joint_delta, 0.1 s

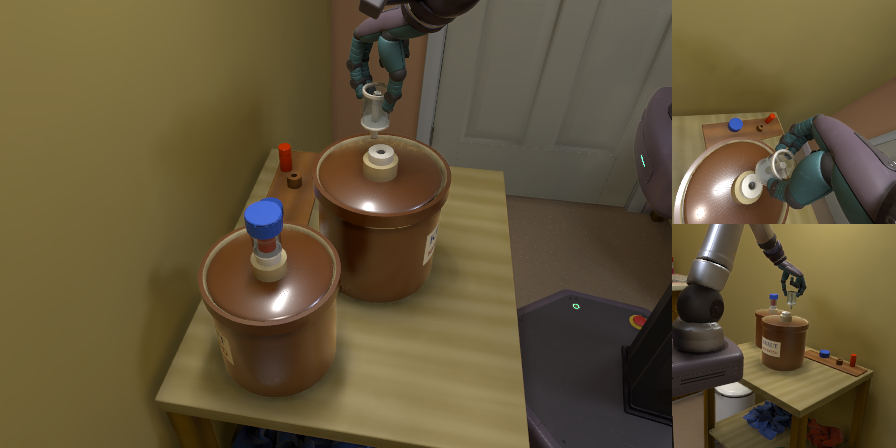R joints -25 26 17 87 -50 65 97, 542 241 315, 2 0 -100, 82 -57 2, 33, tips 16 21 124, 24 69 125, 6 70 125, -10 42 56, -22 42 51. Torso joints 626. Base. Camera 370 867 670, 25 -69 -68, -94 -34 0

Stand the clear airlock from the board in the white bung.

R483499502515498504524485t502521495i499490498m500489497r500500500l501499501 B500500500
